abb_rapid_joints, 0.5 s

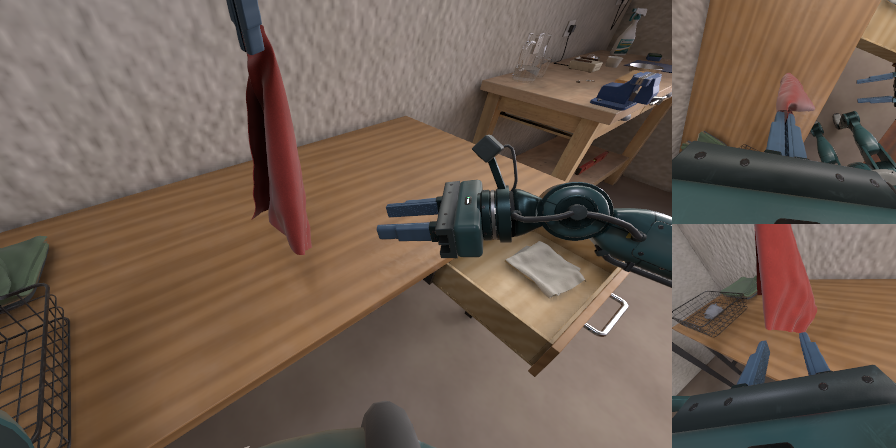R joints 73 52 -77 115 -70 29 -32, 454 -18 1033, 22 91 -36, 97 -23 0, 43. L joints 140 29 -110 77 -62 97 7, 497 173 1250, 26 4 -96, -58 -79 -19, 2. Torso joints 370. Base. Head 9 40. Camera 113 13 1307, 76 11 -65, 15 -99 0
T_ROB_R: MoveAbsJ [72.8,51.8,-76.5,114.9,-69.9,29.2,-32.3], vmax, fine, tool0;
T_ROB_R: g_MoveTo 42.7;
T_ROB_L: MoveAbsJ [140.2,28.6,-110.0,77.2,-61.9,96.6,7.1], vmax, fine, tool0;
T_ROB_L: g_MoveTo 1.9;
Set_torso [369.8];
Set_base [0.0,0.0,0.0];
Set_head [8.6,40.2];

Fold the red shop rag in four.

T_ROB_R: MoveAbsJ [73.8,52.3,-78.1,115.8,-73.1,27.7,-28.8], vmax, fine, tool0;
T_ROB_L: MoveAbsJ [139.5,29.4,-108.7,77.8,-63.2,95.9,0.4], vmax, fine, tool0;
T_ROB_L: g_MoveTo 0.3;
Set_base [0.0,0.1,0.0];
Set_head [8.5,40.2];
